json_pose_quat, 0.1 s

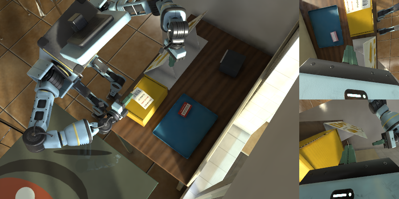R 460 -104 1023, 6 99 -14, 1 14 99, 0. L 581 101 1149, 0 -27 -96, -88 46 -13, 0. Base. Camera 893 -474 2269, -25 30 -92, 85 53 -6
{"right": {"position": [0.460, -0.104, 1.023], "rotation": [0.019, 0.025, 0.754, 0.656], "gripper": 0.000}, "left": {"position": [0.581, 0.101, 1.149], "rotation": [0.068, 0.507, -0.851, 0.116], "gripper": 0.000}, "base": [0.000, 0.000, 0.000]}

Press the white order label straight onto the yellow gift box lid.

{"right": {"position": [0.460, -0.104, 1.024]}, "left": {"position": [0.581, 0.100, 1.150]}}
